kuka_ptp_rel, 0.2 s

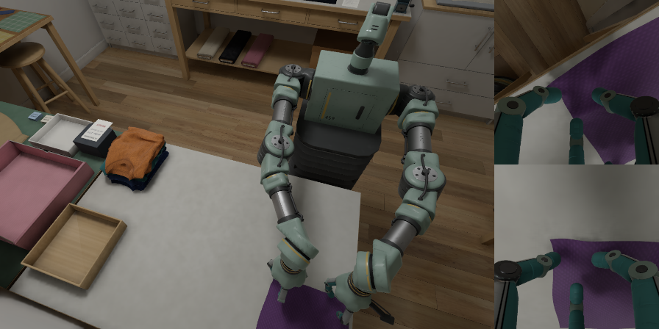R joints 94 1 -103 32 128 -95 0, 699 -78 37, 14 0 -99, 50 86 7, 43, tips 0 -30 146, 26 14 146, -26 15 146. L joints 94 2 -105 32 -107 94 1, 700 89 38, 13 0 -99, 99 0 13, 42, tips 0 30 147, 25 -15 147, -25 -14 147. Torso joints 262. Base. Camera 882 -134 863, -56 -17 -81, -29 96 0

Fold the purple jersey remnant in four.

R: PTP_REL {A1 -0.15, A2 -0.74, A3 -0.02, A4 -1.50, A5 -0.37, A6 0.06, A7 -0.79}
R: GRIP(51.6)
R: SET_thumb({thumb_x 0.0, thumb_y -3.1, thumb_z 0.0})
R: SET_index({index_x 3.2, index_y 1.6, index_z 0.0})
R: SET_middle({middle_x -2.7, middle_y 1.5, middle_z 0.0})
L: PTP_REL {A1 -0.21, A2 -0.65, A3 -0.05, A4 -1.66, A5 0.17, A6 0.16, A7 -1.06}
L: GRIP(51.6)
L: SET_thumb({thumb_x 0.0, thumb_y 4.2, thumb_z 0.0})
L: SET_index({index_x 4.0, index_y -2.6, index_z 0.0})
L: SET_middle({middle_x -4.9, middle_y -2.5, middle_z 0.0})
